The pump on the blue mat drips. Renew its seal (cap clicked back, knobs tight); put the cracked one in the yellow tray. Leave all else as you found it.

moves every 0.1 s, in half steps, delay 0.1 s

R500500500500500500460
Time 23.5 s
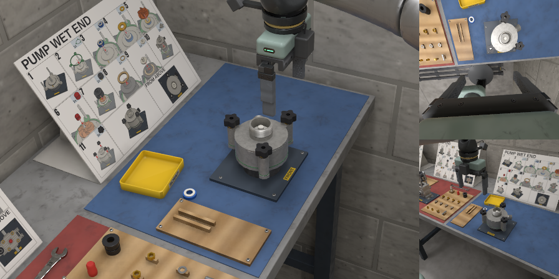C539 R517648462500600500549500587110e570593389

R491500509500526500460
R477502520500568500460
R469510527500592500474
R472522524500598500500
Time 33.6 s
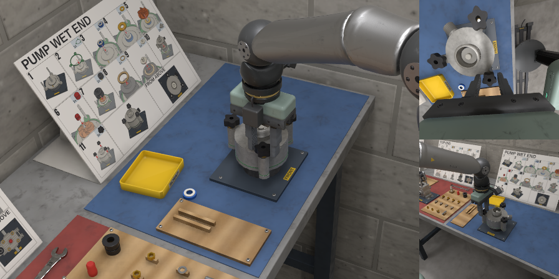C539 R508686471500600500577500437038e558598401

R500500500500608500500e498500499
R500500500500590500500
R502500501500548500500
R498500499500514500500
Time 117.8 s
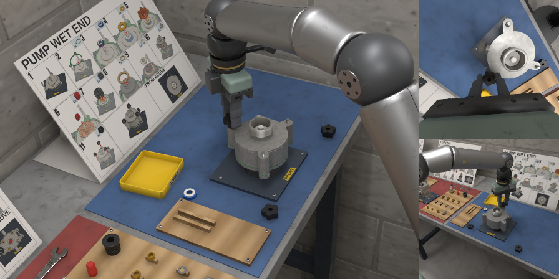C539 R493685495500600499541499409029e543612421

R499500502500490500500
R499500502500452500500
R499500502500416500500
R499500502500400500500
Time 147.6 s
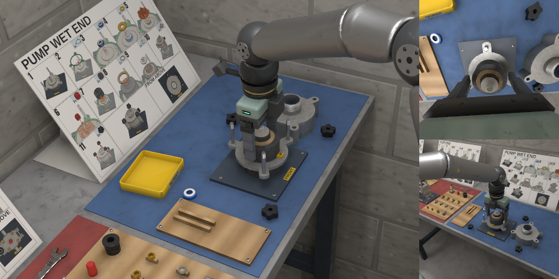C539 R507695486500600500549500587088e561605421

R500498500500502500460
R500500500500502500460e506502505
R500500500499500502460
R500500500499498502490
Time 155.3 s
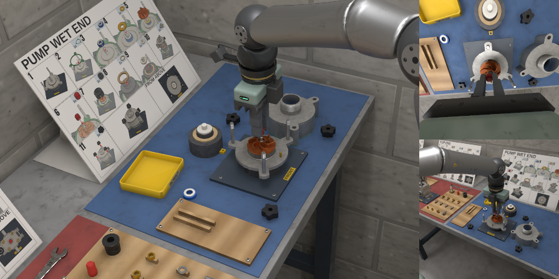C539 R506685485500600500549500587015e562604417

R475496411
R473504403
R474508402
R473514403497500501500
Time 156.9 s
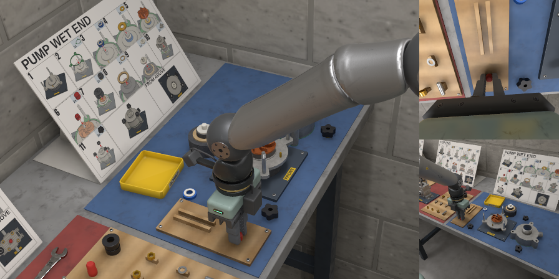C539 R493708437500600500549500587015e559598402

hold
R500500500500500500514
hold
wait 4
R500482500
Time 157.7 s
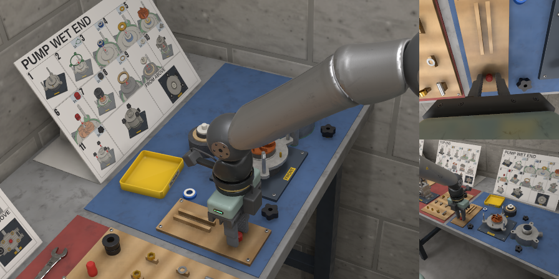C539 R493708437500600500549500587029e559598402

R501458503500500500540
R504432511500500500540
R506416523500500500540
R513420545500500500511
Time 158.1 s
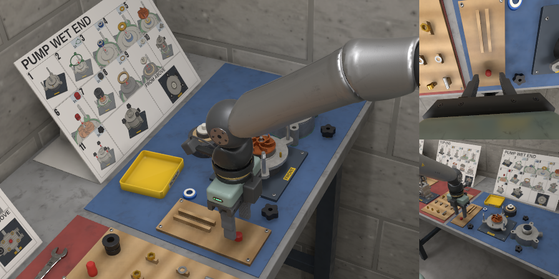C539 R494699438500600500549500587062e562597398

R519434568
R524456586
R525476593
R526490598
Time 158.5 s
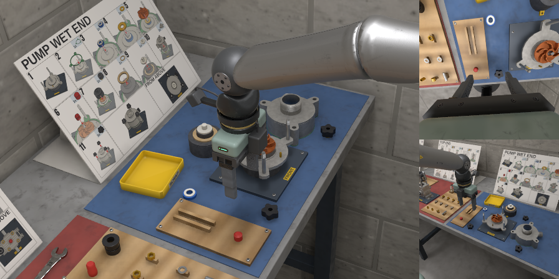C539 R497684452500600500549500587073e564596399

R528498599
R528506599
R526514596
R521524578e499524555
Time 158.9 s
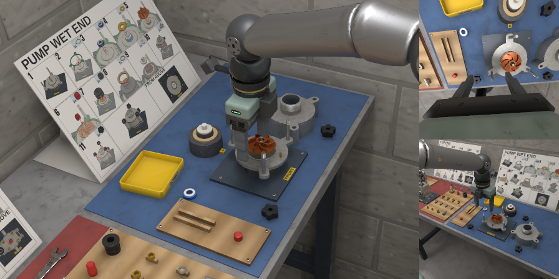C539 R503684474500600499549501587073e563600410

R515532555
R508522529
hold
hold
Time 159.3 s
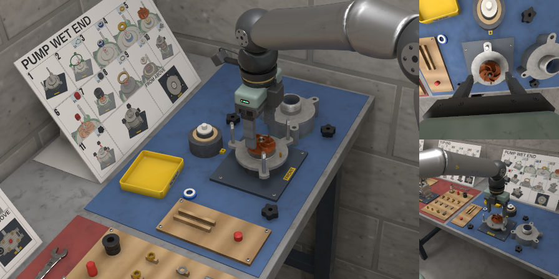C539 R507689487500600499549501587073e562605420

R500500500
hold
R500508500
R500522500
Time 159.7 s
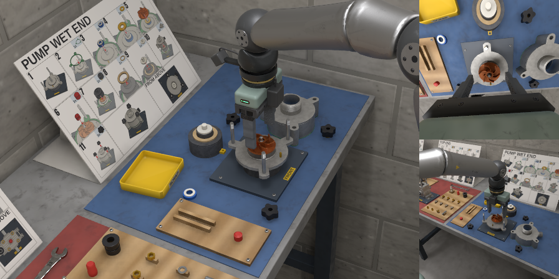C539 R507689487500600500549500587073e562605420

R500532500
R500532500
R500524500
R502514501
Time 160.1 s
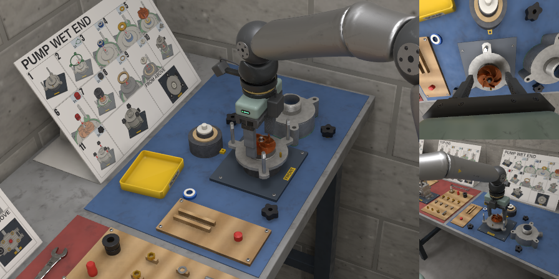C539 R507696487500600500549500587073e562606421

R502506501
hold
hold
R500500500500500500460
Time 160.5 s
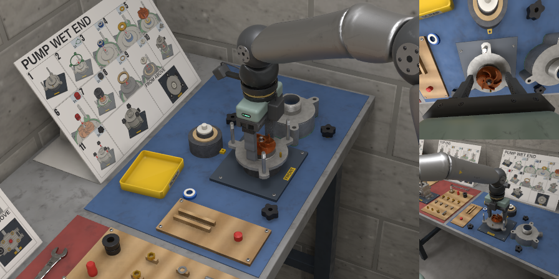C539 R507697487500600500549500587073e561606422

R500500500500500500460
R500500500500500500460
R500498500500500500490
R500498500500500500490
R500500500500500500490
hold
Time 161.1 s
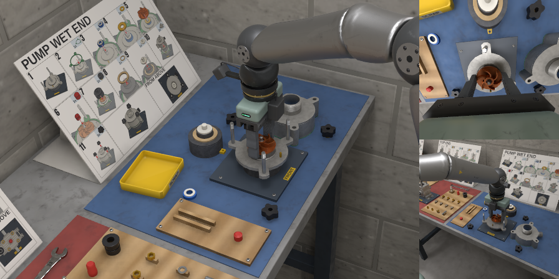C539 R507697487500600500549500587057e561606422

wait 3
R500482500
R500464500
R498456499
R497458496
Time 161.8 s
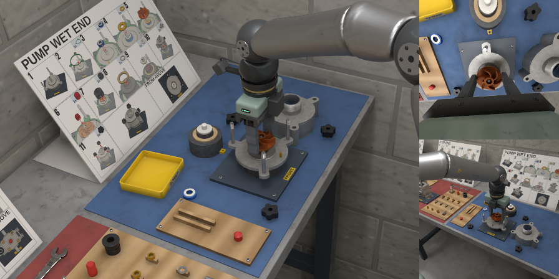C539 R507693487500600500549500587057e562605421

R487466482
R474476462
R458488441
R449498427
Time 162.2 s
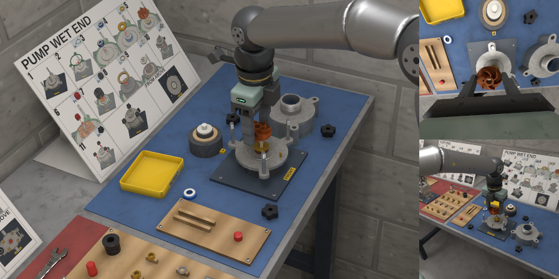C539 R504686483500600500549500587057e562603417

R445502423
R445508423
R445514423
R447520424
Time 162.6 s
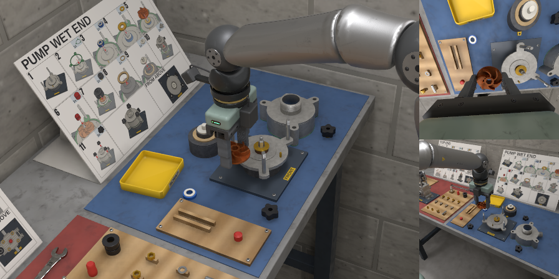C539 R492686466500600500549500587057e559601410

R449532427
R453544434e481506502
R464558451
R480566470
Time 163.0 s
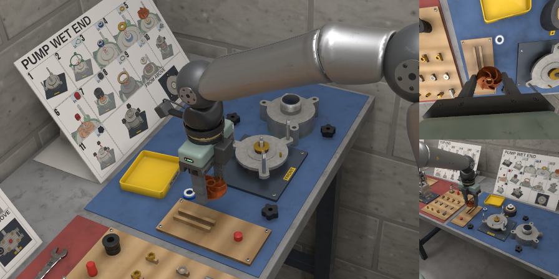C539 R481693450500600500549500587057e554602408

R489560486
R497546496
R502526501
R500510500
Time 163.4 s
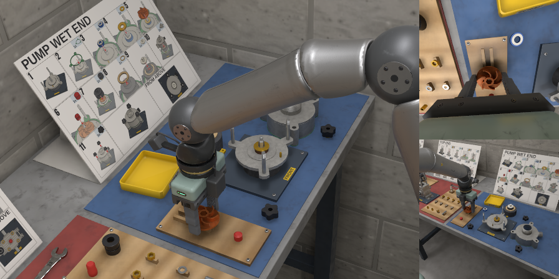C539 R478706445500600499549500587057e550604412

R500502500
hold
hold
R500500500500500500512
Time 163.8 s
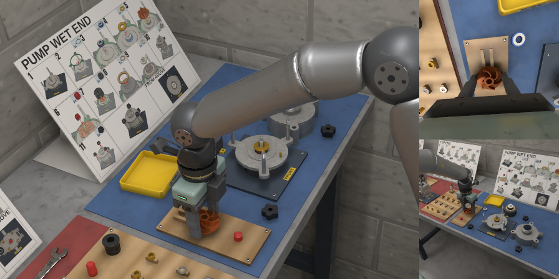C539 R478708446500600499549500587057e549605412

hold
hold
hold
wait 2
R500474500
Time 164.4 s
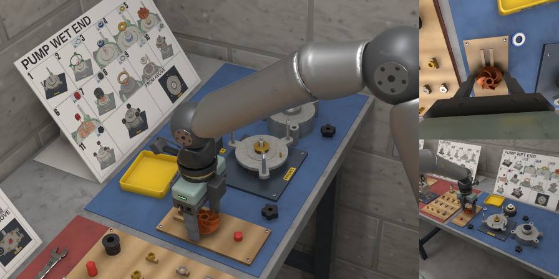C539 R478708446500600500549500587069e549605412

R503444504500500500477
R511426514
R520424528
R532436548
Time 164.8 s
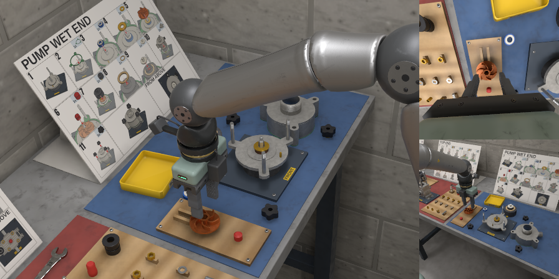C539 R480695448500600500549500587046e553602409

R545456565
R554476574
R555486577
R556494580
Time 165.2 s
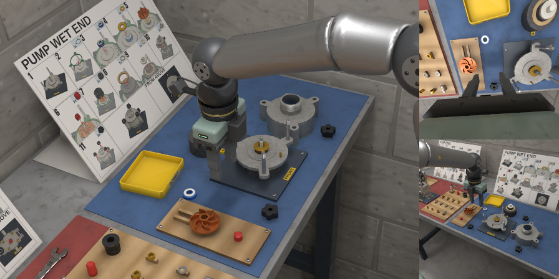C539 R490686462500600499549501587046e558601409

R556500580
R555506577
R552516574e515514537
R538530557e511514535
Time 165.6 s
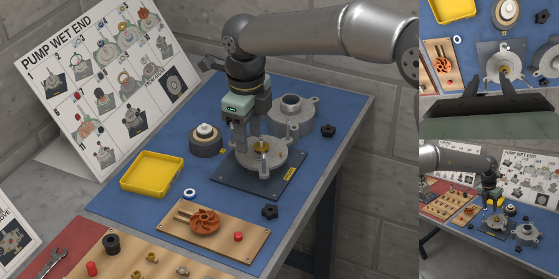C539 R502687480500600499549501587046e560603415

R524538537e505512525
R511524514
R504508504
hold
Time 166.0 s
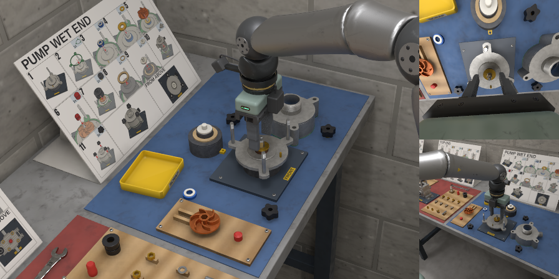C539 R507693487500600499549501587046e562605421

hold
R500514500
R500526500502500501500
R500522500
R500508500
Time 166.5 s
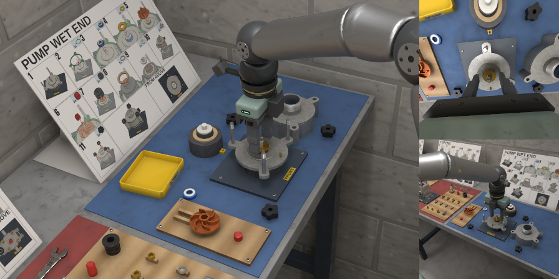C539 R507696487500600500549500587046e562606422

hold
hold
R500500500500500500460
R500500500500500500460
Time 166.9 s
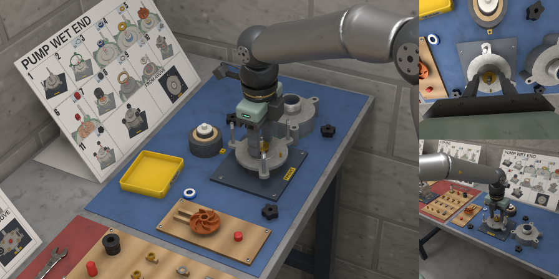C539 R507697487500600500549500587046e561606422

R500500500500500500471
hold
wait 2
R500482500
R500464500
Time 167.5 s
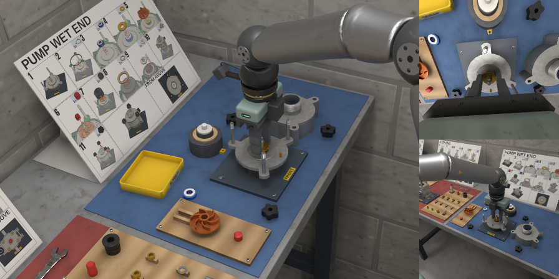C539 R507697487500600500549500587030e561606422

R500456500
R497460496
R481466484
R463474468
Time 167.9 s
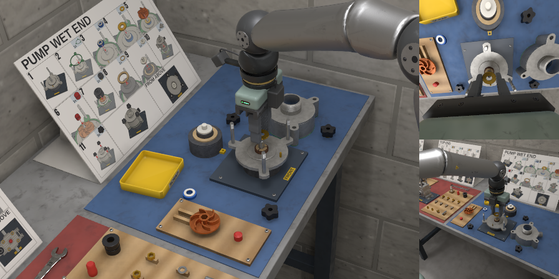C539 R507688487500600500549500587030e562604419

R442488451
R430498440
R425504435
R425508435
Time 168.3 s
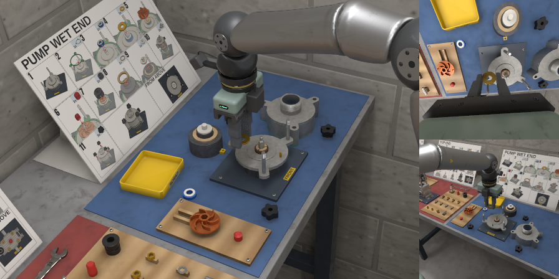C539 R495685477500600500549500587030e558604416

R425514435
R425520435
R428530439
R434542444e463518511
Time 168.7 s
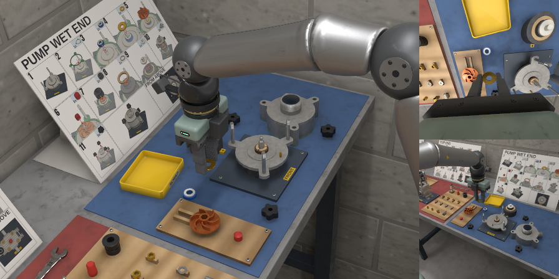C539 R478688462500600500549500587030e551605414

R451560460
R471570474
R485562486
R496546496
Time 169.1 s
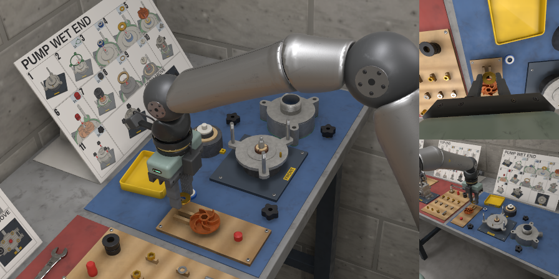C539 R467700453500600500549500587030e544609416

R500526500
R499512502
hold
hold
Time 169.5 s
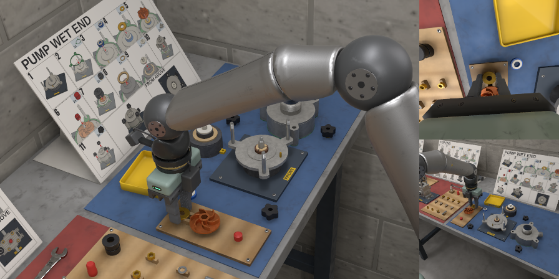C539 R467707452500600500549500587030e542611418

R502502501500500500513
hold
hold
hold
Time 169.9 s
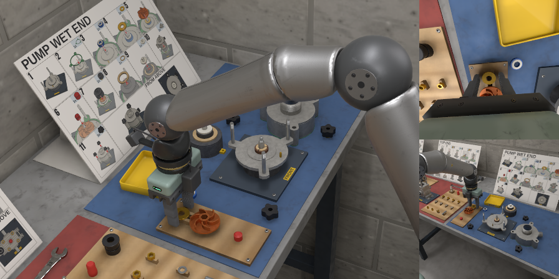C539 R467707452500600500549500587043e542611418

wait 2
R500486500
R500468500
R508442506
R517424515
